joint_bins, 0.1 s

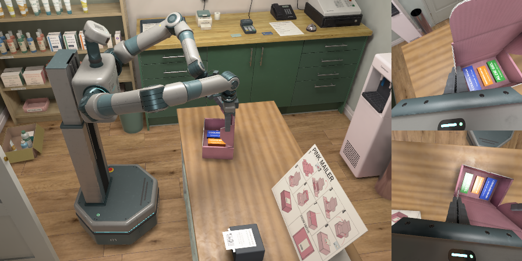R joints 123 32 -124 74 -61 83 29, 711 -296 198, 3 0 -100, -4 100 0, 2. L joints 120 8 -117 96 81 -55 80, 711 -69 159, 56 -14 -81, -25 -97 0, 2. Torso joints 632. Base. Camera 568 -1521 1192, -1 77 -63, 100 0 -1

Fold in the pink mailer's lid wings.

132 132 127 143 119 119 149 0 130 122 125 134 116 122 152 1 128 128 128 128
